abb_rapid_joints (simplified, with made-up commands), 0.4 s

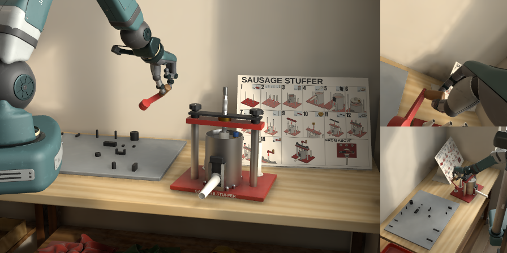R joints -48 20 118 -12 6, 441 446 1116, 15 26 -95, 71 64 29, 7, tips 17 30 124, 16 60 125, 7 45 63. Torso joints 730. Base. Camera 202 -1048 1391, 20 95 -25, 98 -20 1
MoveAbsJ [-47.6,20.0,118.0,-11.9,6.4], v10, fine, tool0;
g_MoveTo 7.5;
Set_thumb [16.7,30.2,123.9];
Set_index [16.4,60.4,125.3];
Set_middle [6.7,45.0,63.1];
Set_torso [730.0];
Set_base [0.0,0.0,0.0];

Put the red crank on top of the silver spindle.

MoveAbsJ [-44.4,18.4,111.6,-4.8,-10.2], v200, fine, tool0;
g_MoveTo 0.0;
Set_thumb [18.9,48.1,118.0];
Set_index [18.0,43.4,119.2];
Set_middle [6.7,45.1,63.1];
Set_base [-0.2,0.0,0.0];
